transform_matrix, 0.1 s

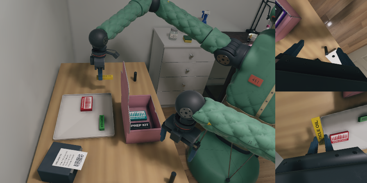R 696 -657 120, 0 1 -100, 63 77 1, 21. L 781 -123 119, 0 0 -100, 0 100 0, 110. Base. Camera 1224 34 702, -61 -50 -61, -67 73 8
right matrix: -0.774 0.633 0.002 0.696 0.633 0.774 0.006 -0.657 0.002 0.006 -1.000 0.120; gripper: 0.021
left matrix: -1.000 0.000 -0.002 0.781 0.000 1.000 0.002 -0.123 0.002 0.002 -1.000 0.119; gripper: 0.110
base: 0.000 0.000 0.000

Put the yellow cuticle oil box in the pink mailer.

right matrix: -0.774 0.633 0.003 0.646 0.633 0.774 -0.002 -0.634 -0.004 0.001 -1.000 0.121; gripper: 0.019
left matrix: -1.000 0.000 -0.003 0.781 0.000 1.000 0.001 -0.122 0.003 0.001 -1.000 0.119
